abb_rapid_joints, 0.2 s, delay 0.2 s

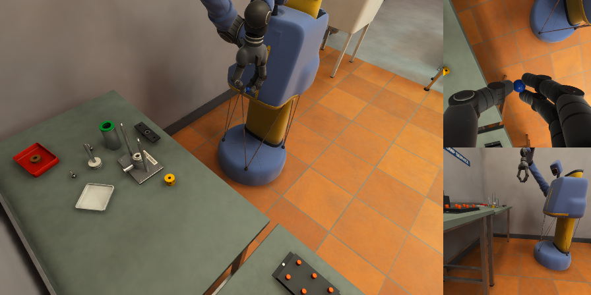R joints 141 2 -98 99 -75 50 34, 535 211 1120, -1 -1 -100, -91 41 0, 10, tips 0 -17 176, 15 16 178, -15 14 178. Torso joints 450. Base. Camera 1221 642 1697, -52 -40 -76, -65 76 4
MoveAbsJ [141.3,2.5,-97.5,99.3,-75.1,49.8,34.3], vmax, fine, tool0;
g_MoveTo 9.7;
Set_thumb [0.0,-16.8,176.2];
Set_index [15.2,16.4,178.1];
Set_middle [-15.2,14.4,177.9];
Set_torso [450.4];
Set_base [0.0,0.0,0.0];

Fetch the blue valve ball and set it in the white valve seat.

MoveAbsJ [141.4,2.5,-97.4,99.6,-75.1,49.5,34.6], vmax, fine, tool0;
g_MoveTo 0.0;
Set_thumb [0.0,-10.2,173.7];
Set_index [15.2,9.6,175.9];
Set_middle [-15.2,9.8,176.3];
Set_base [102.4,-29.0,-3.3];
